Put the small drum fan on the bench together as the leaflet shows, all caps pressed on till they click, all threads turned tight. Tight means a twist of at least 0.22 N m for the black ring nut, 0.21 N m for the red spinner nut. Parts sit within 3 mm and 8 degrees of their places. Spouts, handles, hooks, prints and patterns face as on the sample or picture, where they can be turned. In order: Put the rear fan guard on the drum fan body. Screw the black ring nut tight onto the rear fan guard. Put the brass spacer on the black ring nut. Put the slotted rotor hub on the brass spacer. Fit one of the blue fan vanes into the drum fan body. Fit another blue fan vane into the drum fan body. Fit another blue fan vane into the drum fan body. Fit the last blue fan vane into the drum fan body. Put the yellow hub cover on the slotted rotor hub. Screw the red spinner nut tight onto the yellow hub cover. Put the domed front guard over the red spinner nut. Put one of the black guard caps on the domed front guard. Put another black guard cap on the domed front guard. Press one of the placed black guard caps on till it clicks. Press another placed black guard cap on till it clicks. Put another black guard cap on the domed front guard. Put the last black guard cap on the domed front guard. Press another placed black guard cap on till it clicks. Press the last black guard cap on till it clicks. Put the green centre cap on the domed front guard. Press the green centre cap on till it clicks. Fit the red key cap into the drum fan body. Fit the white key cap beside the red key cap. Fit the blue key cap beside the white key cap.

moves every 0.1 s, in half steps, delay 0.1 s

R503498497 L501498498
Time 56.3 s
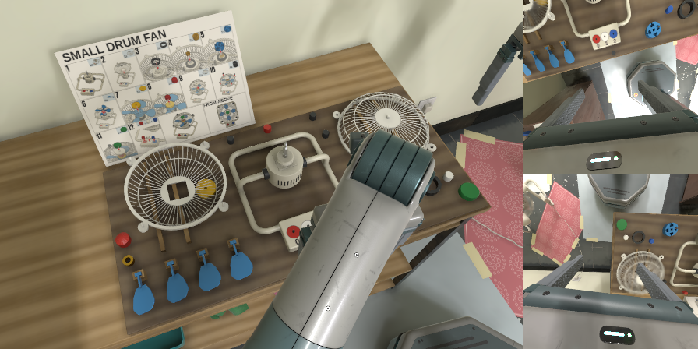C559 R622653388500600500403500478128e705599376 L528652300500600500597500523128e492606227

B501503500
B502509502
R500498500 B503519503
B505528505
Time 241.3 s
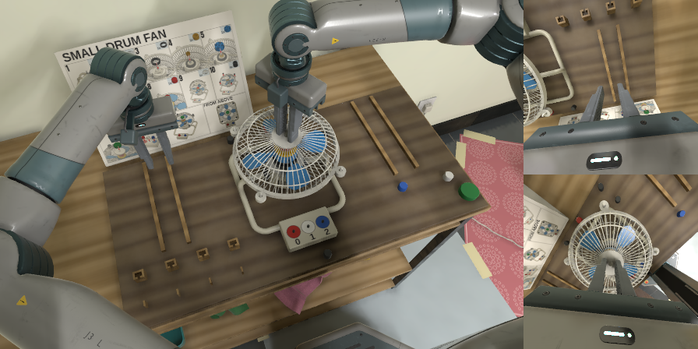C559 R507665373500600499576500435020e592596372 L437679366500600500404500473033e413617284

R502482500 L583546584495484497500e574518605
R507468502 L592550595495482497500
R524458521500502502500 L597552599496482499500
R547456546500504502500 L598552601496482499500
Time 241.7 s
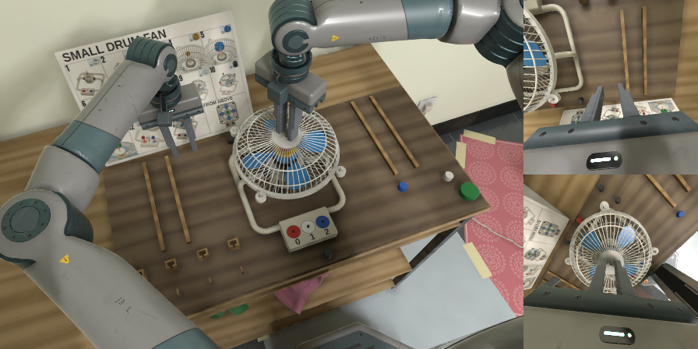C559 R507663373500600499576500435020e592595371 L449687380502600496407501464033e424620300

R570472575499506502500 L594550596496482499500
R589494593497508503500 L583546586496484499500
R598516603497510503500 L564534566498488500500
R598534603497510505500 L544524545500492500500e574514547
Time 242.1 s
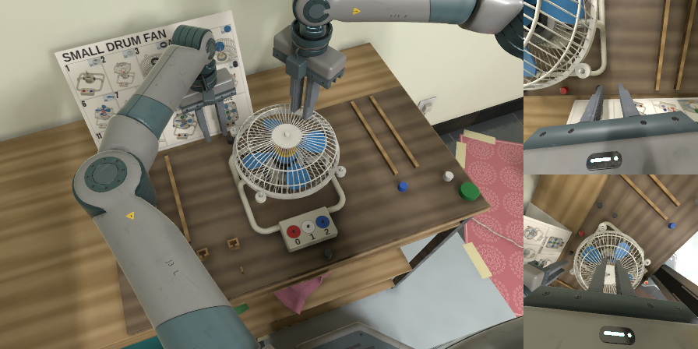C559 R517658385498600499574500432020e602594373 L465696397504600493411500454033e443625319

R587560594497510505500 L524512523500494502500
R573588579499510502500
R556616558499510502500
R537630542499510502500 L498498499502500500500
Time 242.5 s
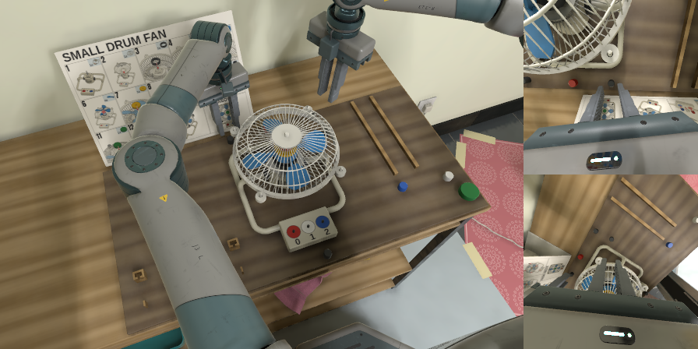C559 R533670404495600496569500427020e618605378 L471699403504600492413499451033e452627325

R522632521497510503500
R511622510499508502500
R504594499499506502500
R501566498500504502500
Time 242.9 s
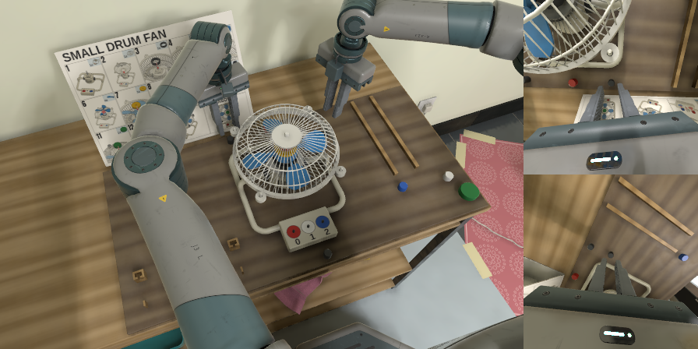C559 R537690408494600494565500424020e620615379 L471699404504600492413500451033e452627324

R500534498
hold
hold
hold
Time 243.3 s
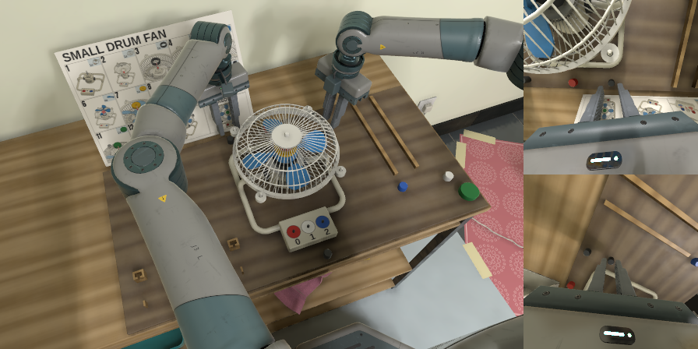C559 R537699408493600494564500423020e620620379 L471699404504600493413500451033e452627324

hold
hold
R499498496 L499498496
R497498497
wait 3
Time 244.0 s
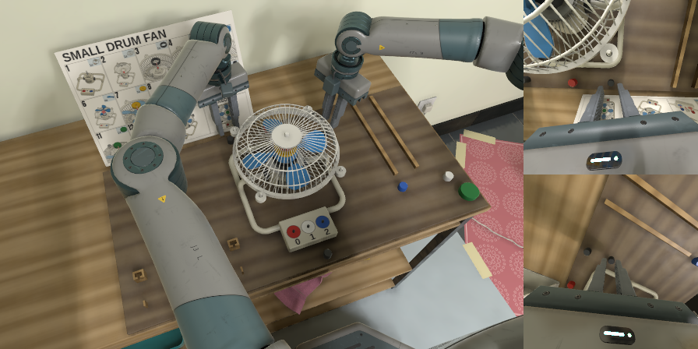C559 R537699408493600495564500423020e620620379 L470699403504600493413500451033e452627324

L501510496
L499524496
L501540496
L501546496
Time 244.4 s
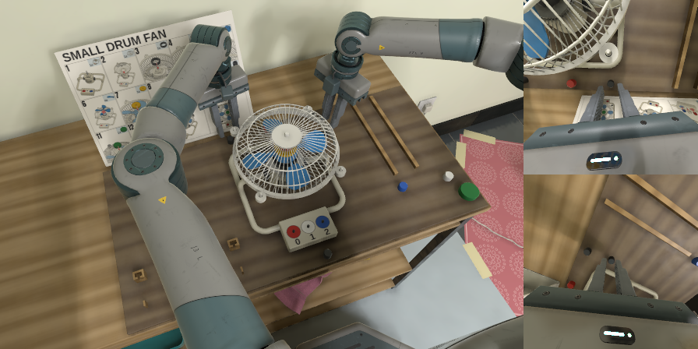C559 R537699408493600495564500423020e620620379 L470702403504600493413500451033e451628324

L502542493
L500530494
L501518496
hold
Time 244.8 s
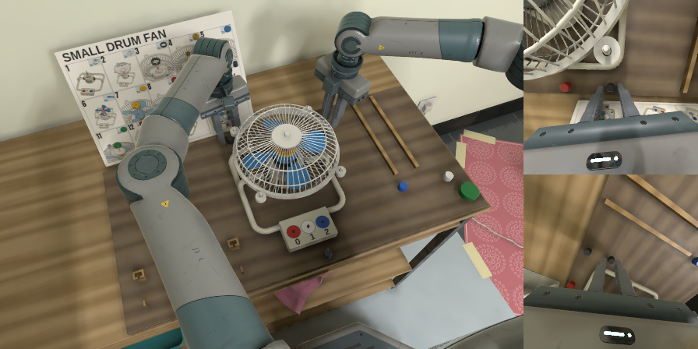C559 R537699408493600495564500423020e620620379 L470709403504600492413500451033e452632324

L501500498
hold
hold
R500510494500500500513 L501496496500500500467
R500522492
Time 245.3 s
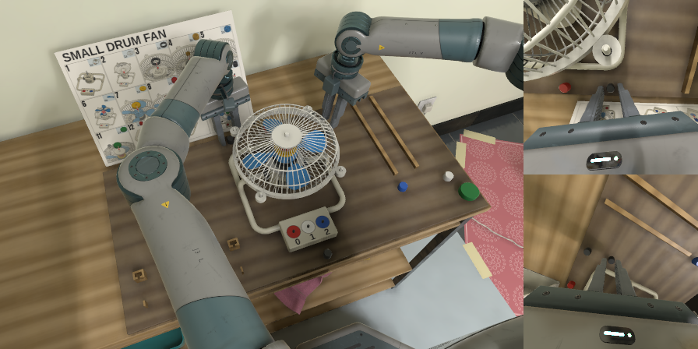C559 R537699408493600495564500423020e620620379 L470710403504600493413500451033e452633324

R498538490
R496544493 L500496498
R496542493 L500484500
R499534494 L500468500
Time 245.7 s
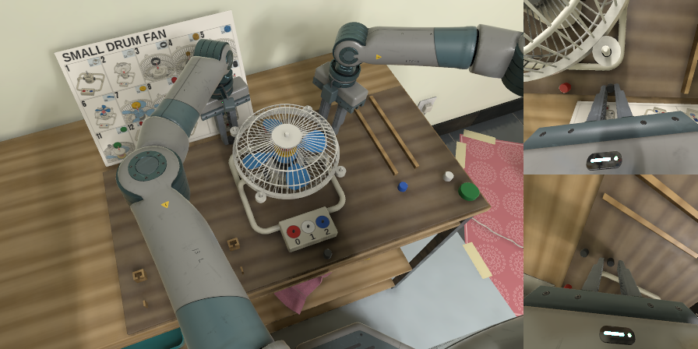C559 R536706407493600494564500423033e619623380 L470709403504600492413500451018e452633324

L501438498500494500500
R501506498 L500414494500486500500e498454500
L503388487500474500500e491440496
L506372482500464500500e488432493
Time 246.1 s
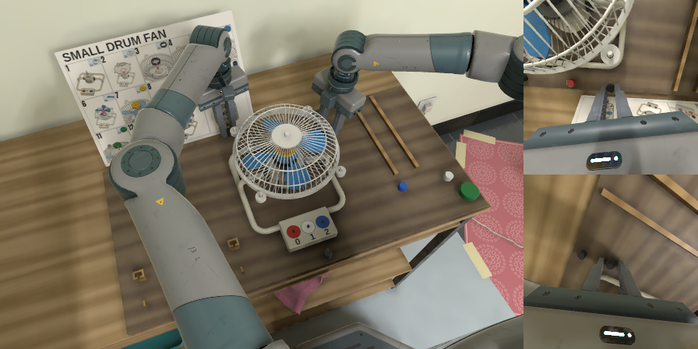C559 R536709406493600494564500423033e619626380 L470699403505600493416500446018e451628324

L510364475500456500500e484428487
L514368466500452500500
Re490496502 L520400448498452500500
L524436432498456499500
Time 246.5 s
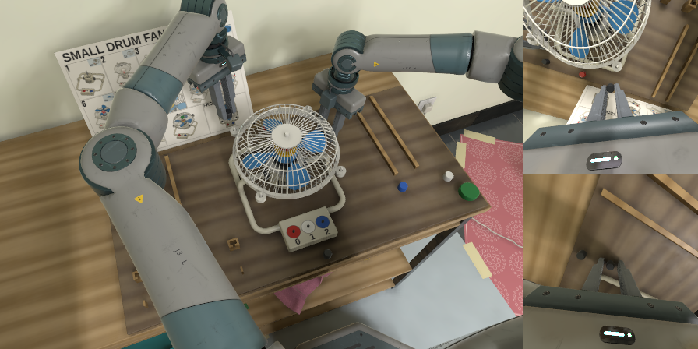C559 R536710407493600494564500423033e619626380 L472676399506600495433500426018e446615320

L524474432498466499500
L519492446500478498500
L513500468
L507500486498496499500
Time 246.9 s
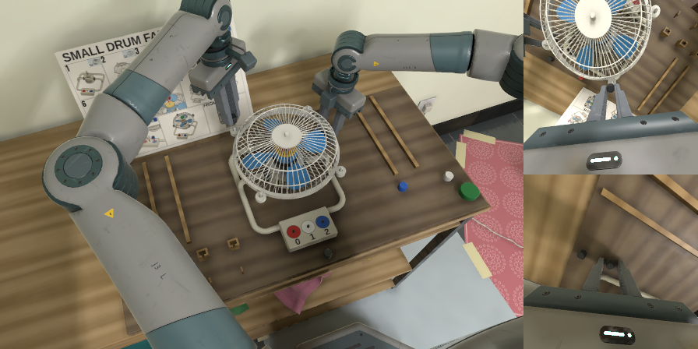C559 R536709406493600494564500423033e619625380 L476671388507600496448500414018e438611313

L503500495
hold
hold
R500498498500500500467 L499504496502500500500
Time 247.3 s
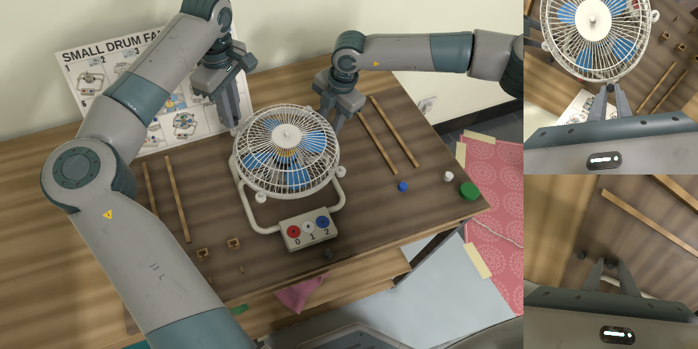C559 R536710407493600494564500423033e619625380 L476671387508600495449500414018e437612313

L499510496
L499520496
R501498498 L500524498
L500526498
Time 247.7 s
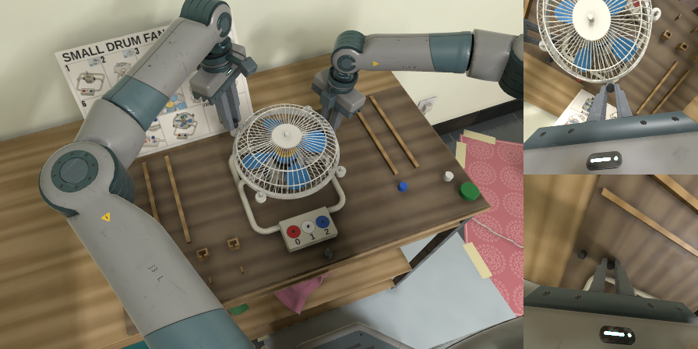C559 R536710407493600494564500423018e619625379 L476673387508600496449500414018e436613312

L500522498
L501516498
hold
hold
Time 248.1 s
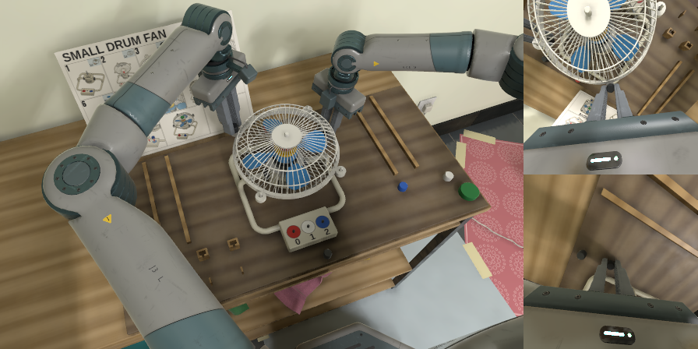C559 R536709406493600494564500423018e619625380 L476677387508600496449500414018e436615312

L501506498
L500510498
L499514496
L499520496
L499524494
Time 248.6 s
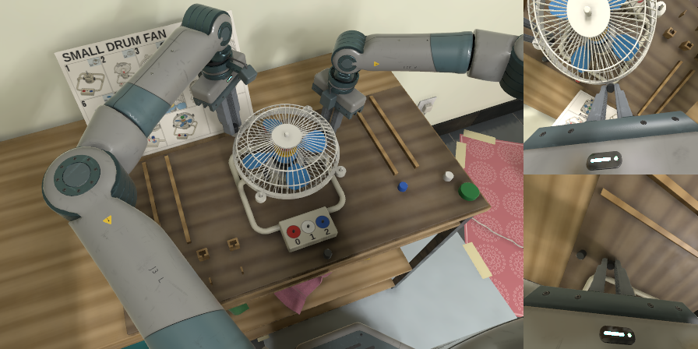C559 R536709406493600494564500423018e619625380 L476677387508600496449501414018e436616312

L499528494e503508505
L499530494499500502500e503508503
L499526494
L499518496
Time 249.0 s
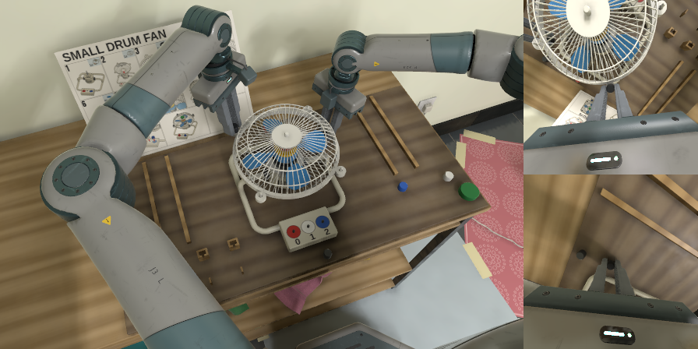C559 R536709406493600494564500423018e618625380 L476678387508600497449501414018e436615312

L499506496
L500498498
L501490498
hold
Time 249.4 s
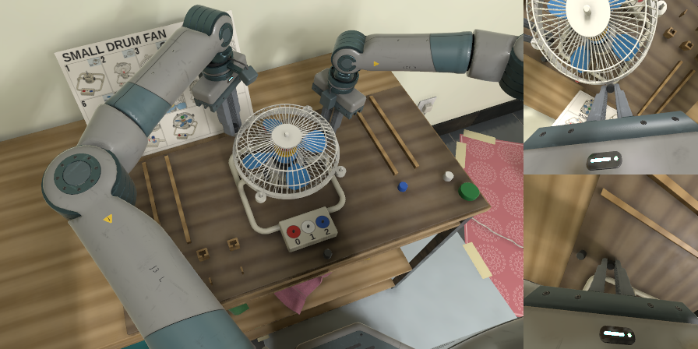C559 R536710406493600494564500423018e618625380 L476678387508600496449500414018e436615312

L501490498
hold
hold
hold
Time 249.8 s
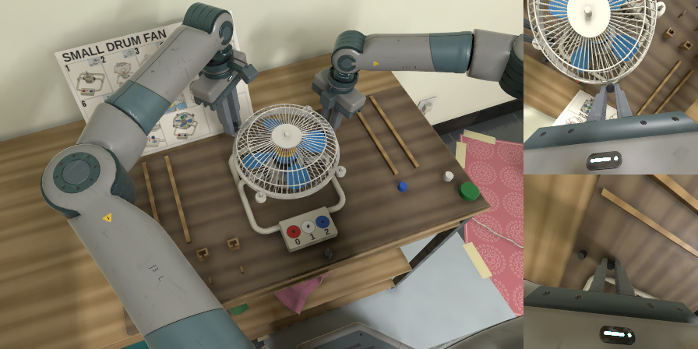C559 R536709406493600494564500423018e619625380 L476677387507600496449500414018e436614312

L501500498
L501502498
hold
L500502498
hold
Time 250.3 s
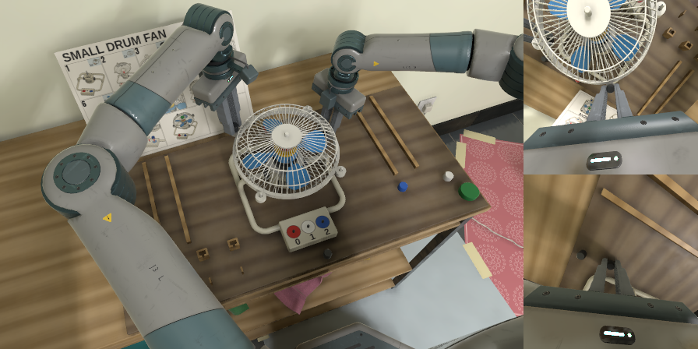C559 R536709406493600494564500423018e619625380 L476677387507600496449500414018e436615312

hold
L501498498
L501498498500500500510
L501498498500500500509
L501496498
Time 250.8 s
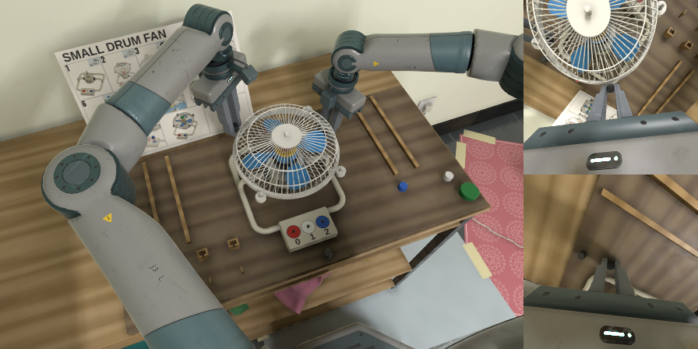C559 R536709406493600494564500423018e619625380 L476677387507600496449500414023e436615312

hold
hold
L501486498
L499476496
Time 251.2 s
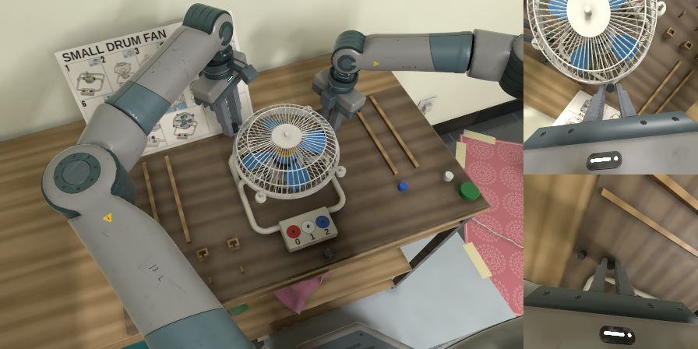C559 R536710406493600494564500423018e619625380 L476677387507600496449500414027e436615312

L495470489
L491474482
L488488478
L488500478
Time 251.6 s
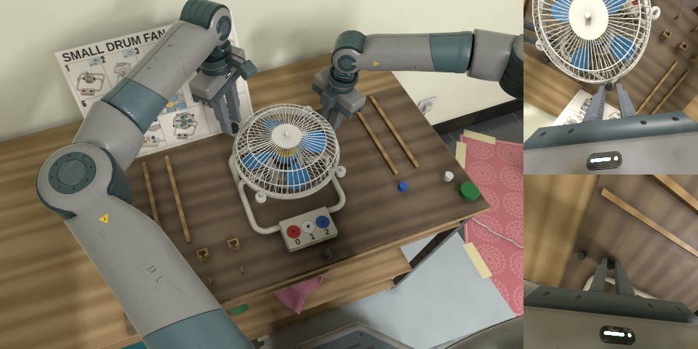C559 R536710406493600494564500423018e619625380 L475673386507600496449500414027e435613311

L494510485
L498510492
L501506498
L501504498
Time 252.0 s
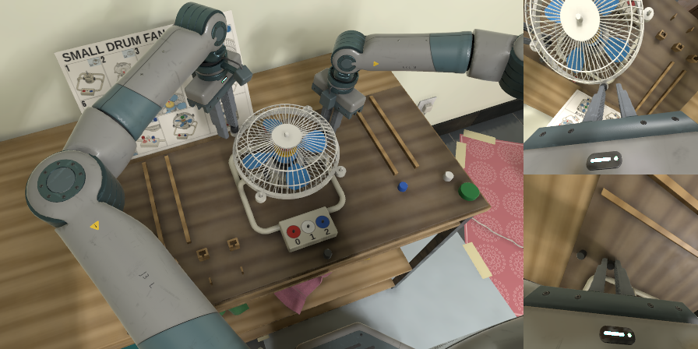C559 R536709406493600494564500423018e619625380 L474674383507600496449500414027e433613309

hold
hold
L501510496
L501516496
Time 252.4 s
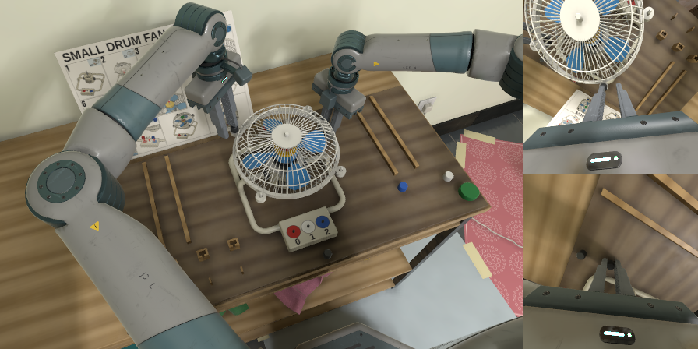C559 R536709406493600494564500423018e619625380 L474674383507600496449500414027e433613309

L500524494
L500530492
L500536492
L500540492
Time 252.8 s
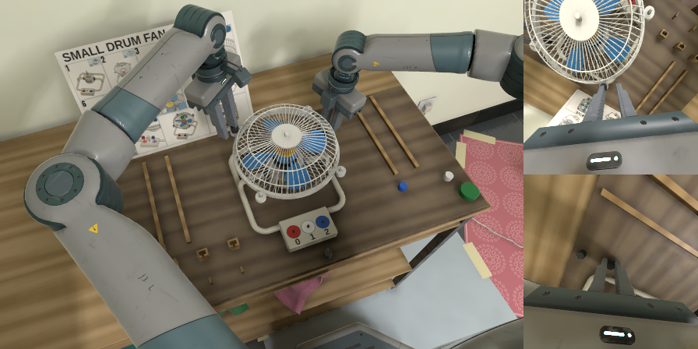C559 R536709406493600494564500423018e619625380 L474674383508600498449502414027e432614308

L498540492
hold
L500530492
L500522494
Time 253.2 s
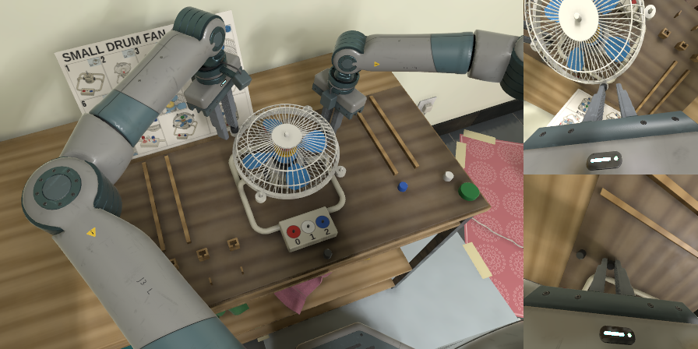C559 R536709406493600495564500423018e618625380 L474674383508600499449504414027e431615308

L501512496e513496511
L501504498e516494515
L501502498
hold
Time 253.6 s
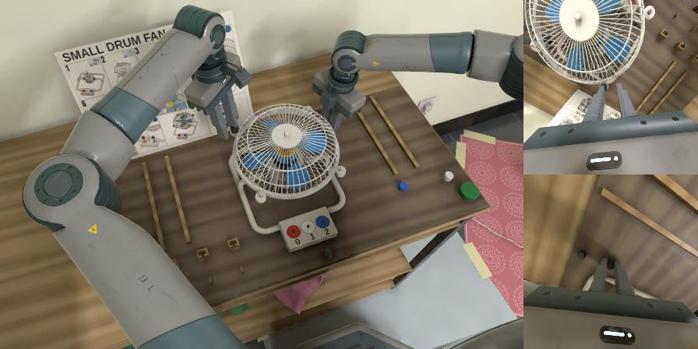C559 R536710406493600494564500423018e618625380 L474674383508600497449502414027e432613308

hold
R502482500 L501488498
R502464500 L496474493
R504432501500496500500 L481466466500500502500
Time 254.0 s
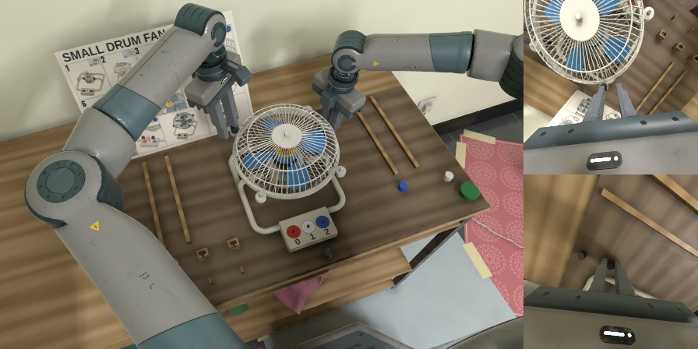C559 R536709407493600494564500423018e619625380 L474674383508600496449500414027e433613309

R504408499500490500500 L462474431503500505500
R503380497500482500500 L443500397504500507500
R499364496500476498500 L432522379506500507500e415510400
R488356495500470498500 L432538379504500507500
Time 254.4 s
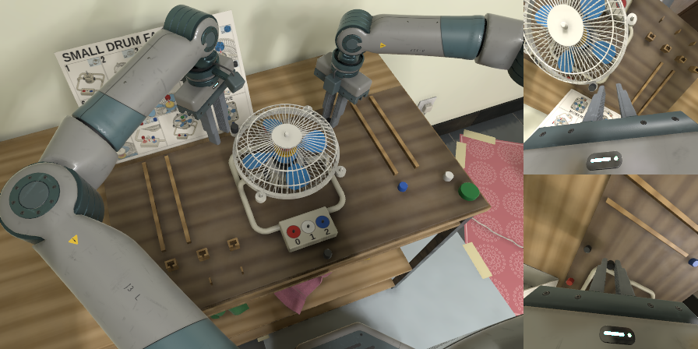C559 R537695407493600494567500426018e620617379 L469670374505600497449500414027e425611301

R473366492500466500500 L441538387503500505500
R447406485500468500500 L455532412501500506500
R425454482500472500500 L470522437
R423488480500480500500 L483512467
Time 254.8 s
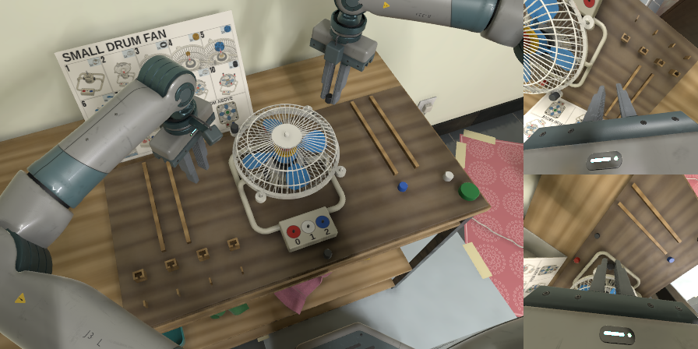C559 R532672406495600493580500440018e615606378 L458677354501600501449501414027e412614282

R441500486500486500500 L492506485
R469500491
hold
hold
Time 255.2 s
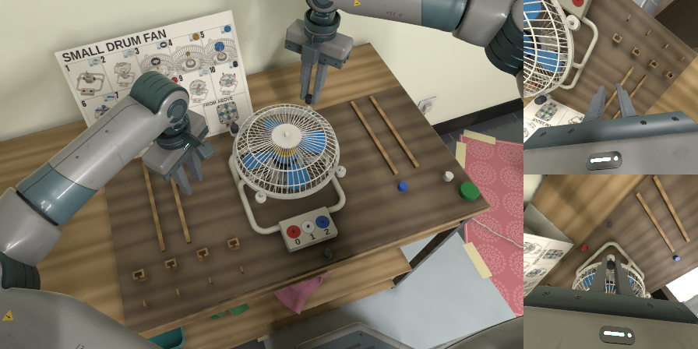C559 R521671403496600492586499449018e603605376 L455679350500600500449500414027e410615278

R501498498500500502500
hold
R502500500
R506506499
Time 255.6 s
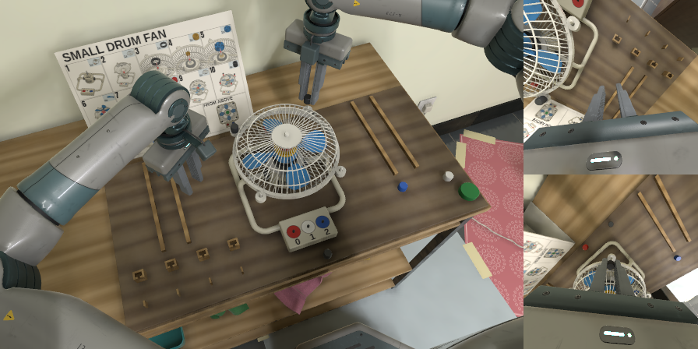C559 R520670403495600492586500449018e603605376 L456678350500600500449500414027e411615278

R508512498
R505520497
R503526497
R501528498
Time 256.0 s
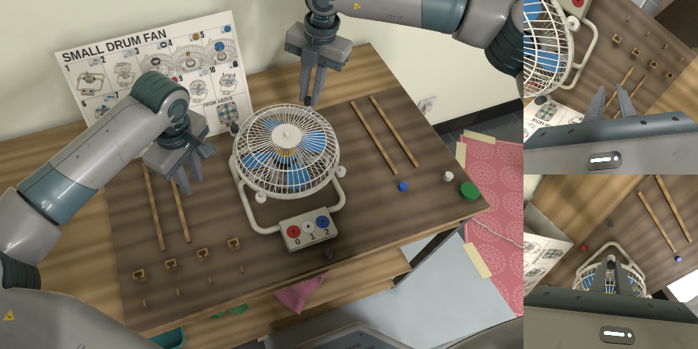C559 R521672403495600492586500449018e604607377 L456678350500600500449500414027e410615278

R502524500
R501516498
hold
R501500498
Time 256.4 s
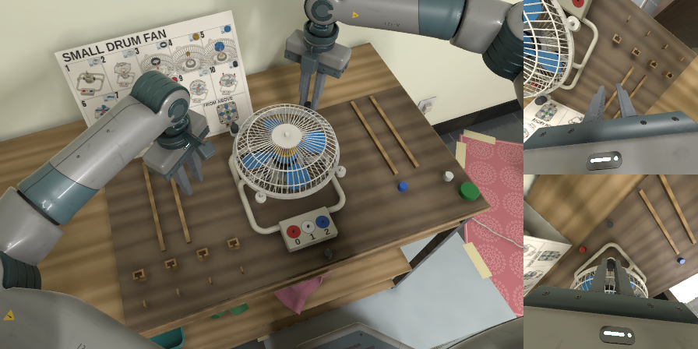C559 R521677403496600492586500449018e604609377 L456678350500600500449500414027e411615278

hold
hold
R501500498500500500510
hold
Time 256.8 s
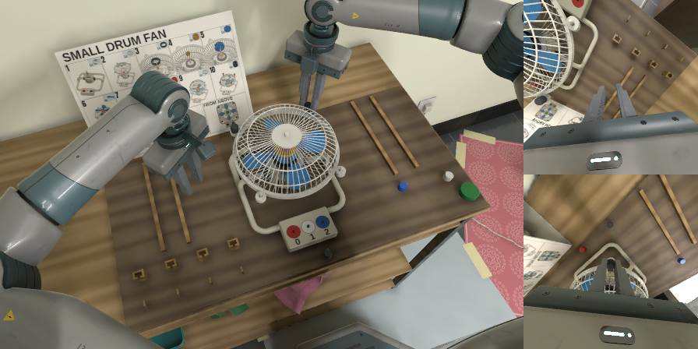C559 R521677403495600492586500449019e604609377 L456678350500600500449500414027e410615278

hold
hold
R504490499
R504480499
R507472496
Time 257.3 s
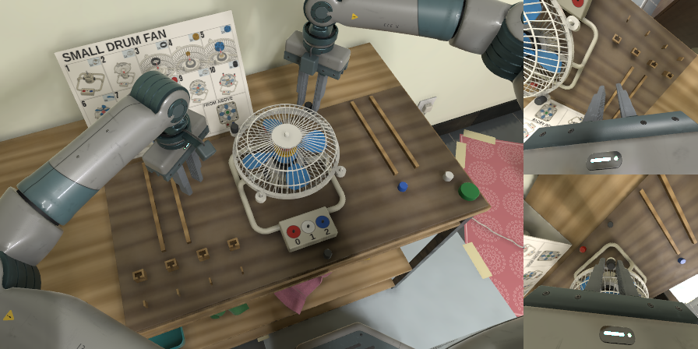C559 R521677403496600492586500449028e604609377 L456678350500600500449500414027e410615278

R516472490
R523480484
R527494483
R519506487
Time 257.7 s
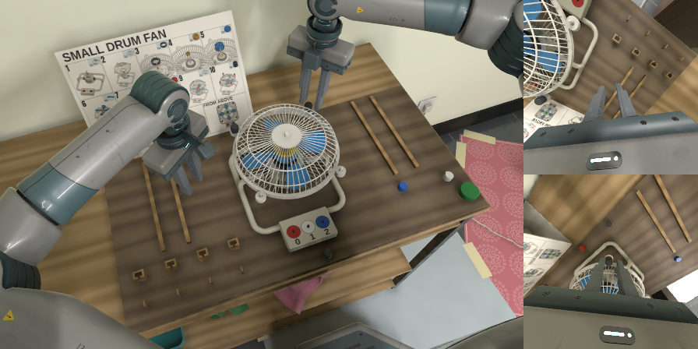C559 R523673402496600493586500449028e606607377 L456679350500600500449500414027e410615278

R513512493
R505510497
hold
hold
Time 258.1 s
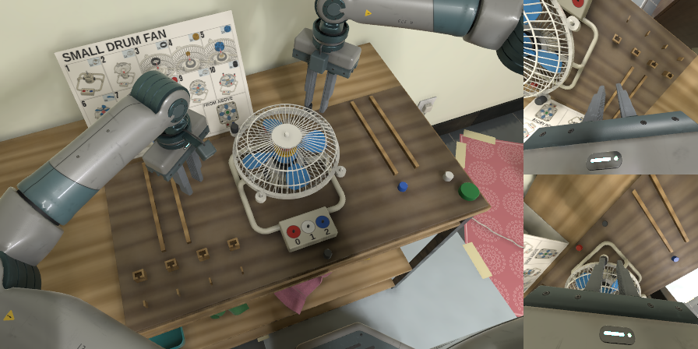C559 R525674400495600493586500449028e609607377 L456678350500600500449500414027e411615278

R503512497
R505518497
R505524497
R507530496
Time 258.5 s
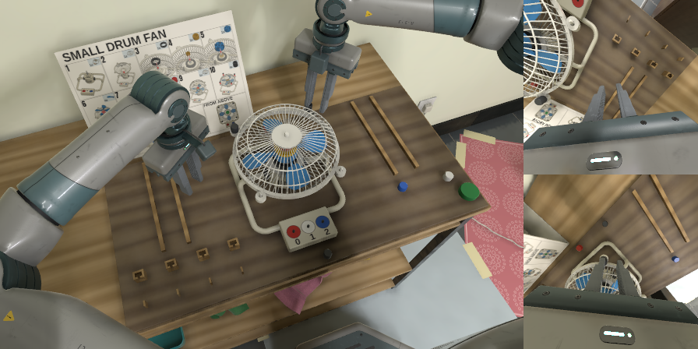C559 R525674400495600493586501449028e609607377 L456678350500600500449500414027e411615278

R507536496
R509542496
hold
hold
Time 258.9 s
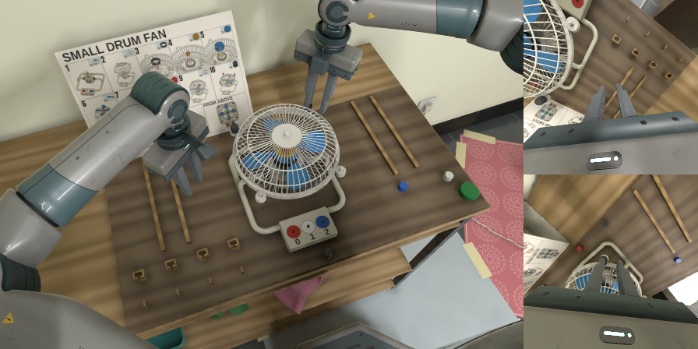C559 R525674400493600495586503449028e611608378 L456678350500600500449500414027e411615278

R507532496
R505524497
R505514497 L502498501
R503506497
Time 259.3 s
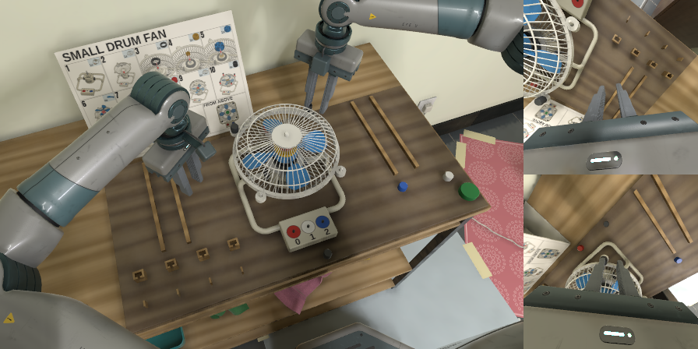C559 R525674400493600495586503449028e611608378 L456679350500600500449500414027e411616279

R503504497
hold
hold
hold
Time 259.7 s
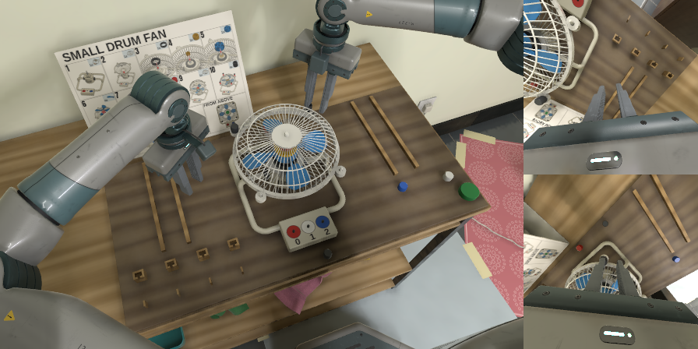C559 R525674400495600493586501449028e609607377 L456679350500600500449500414027e411615278

hold
R504492499 L511502485500504500506
R504478501 L525508467500508500500
R506460515 L547516441500516500500
